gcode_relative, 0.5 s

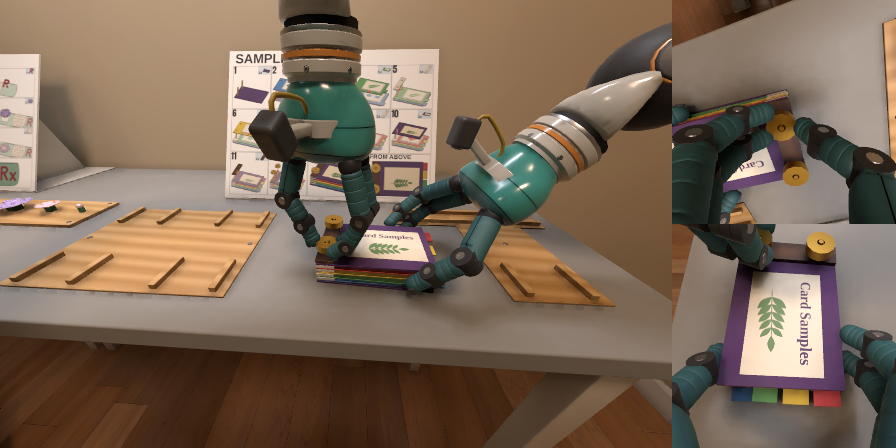R 418 -105 26, 11 67 -73, 99 -9 7, 87, tips 0 -53 146, 12 52 146, -12 50 147. L 408 -4 50, 0 1 -100, 46 89 1, 15, tips 0 16 145, 12 -16 146, -12 -15 147. Base. Head -3 30. Camera 198 -5 189, 87 -4 -50, -5 -100 0

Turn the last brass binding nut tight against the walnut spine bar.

T1 G91 G1 X0.0 Y0.0 Z0.0 A0.0 B0.0 C0.0 S72.0
T2 G91 G1 X0.1 Y0.0 Z0.9 A0.0 B-0.1 C-17.1 S0.0
T2 M100 (thumb) 0.0 -5.9 -3.1
T2 M100 (index) 0.0 5.4 -2.9
T2 M100 (middle) 0.0 5.4 -2.6
